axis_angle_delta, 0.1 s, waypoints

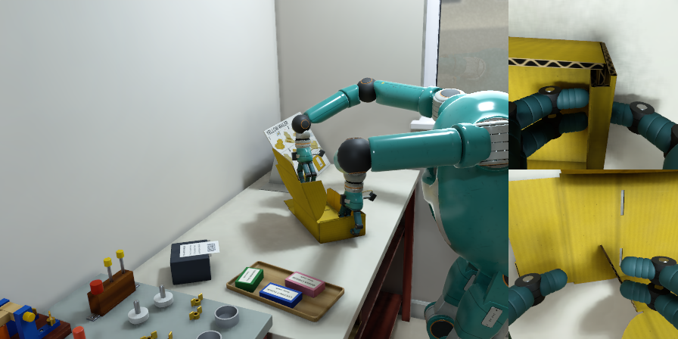R 538 -254 93, -6 15 -99, -42 89 16, 44, tips 0 -31 134, 12 30 131, -12 30 132. L 377 -5 21, 7 2 -100, -42 91 -1, 10, tips 0 16 130, 12 -11 131, -12 -11 131. Base. Camera 393 1382 693, 20 -93 -30, -98 -18 -7

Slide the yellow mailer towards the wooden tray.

right position: 0.0 -0.1 -0.2; rotation: -0.99 0.11 0.08 0.9; gripper: 4.6; thumb: 0.0 -0.1 -0.5; index: 0.0 0.1 0.0; middle: 0.0 0.0 -0.1
left position: -0.2 0.0 -0.8; rotation: -0.27 0.39 0.88 0.7; gripper: 0.7; thumb: 0.0 -0.5 0.0; index: 0.0 -0.1 0.0; middle: 0.0 0.0 0.0
base: 0.0 0.0 0.0
